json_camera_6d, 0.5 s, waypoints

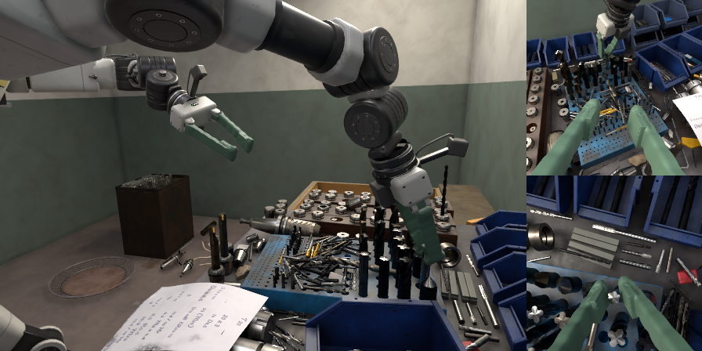R 276 125 587, 44 85 28, 8 28 -96, 12. L -51 -58 730, 74 57 -36, -63 39 -67, 34. Camera 1169, -3 -97 -23
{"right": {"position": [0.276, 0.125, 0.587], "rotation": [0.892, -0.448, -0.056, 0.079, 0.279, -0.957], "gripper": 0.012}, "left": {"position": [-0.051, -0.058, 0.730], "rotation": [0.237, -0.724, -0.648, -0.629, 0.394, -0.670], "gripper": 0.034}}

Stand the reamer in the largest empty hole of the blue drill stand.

{"right": {"position": [0.275, 0.127, 0.587], "rotation": [0.892, -0.448, -0.056, 0.079, 0.278, -0.957], "gripper": 0.027}, "left": {"position": [-0.051, -0.058, 0.729], "rotation": [0.237, -0.724, -0.648, -0.629, 0.394, -0.670], "gripper": 0.034}}
